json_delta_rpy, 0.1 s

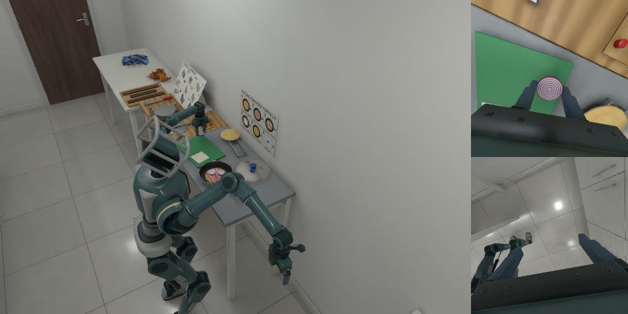R 374 -562 183, 0 0 -100, 0 -100 0, 110. L 430 649 71, -1 1 -100, 95 31 -1, 49. Base. Camera -101 -1208 1439, 30 71 -64, 92 -39 1

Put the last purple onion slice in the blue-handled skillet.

{"left": {"position": {"x": -1.2, "y": -11.3, "z": -0.1}, "rotation": {"roll": 0.0, "pitch": 0.0, "yaw": -1.0}, "grip": 0.40}}
